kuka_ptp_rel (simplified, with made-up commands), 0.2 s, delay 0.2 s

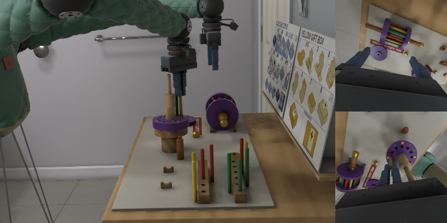R joints 115 43 -116 111 -77 75 -64, 727 -171 195, 0 0 -100, -80 -59 0, 8. L joints 99 28 -94 87 -82 91 -121, 864 57 242, 0 0 -100, 0 -100 0, 110. Torso joints 617. Camera 646 -1591 509, 2 97 -26, 100 -4 -5

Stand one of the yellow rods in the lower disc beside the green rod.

R: PTP_REL {A1 -0.03, A2 0.01, A3 0.03, A4 -0.07, A5 0.11, A6 0.05, A7 -0.10}
R: GRIP(23.0)
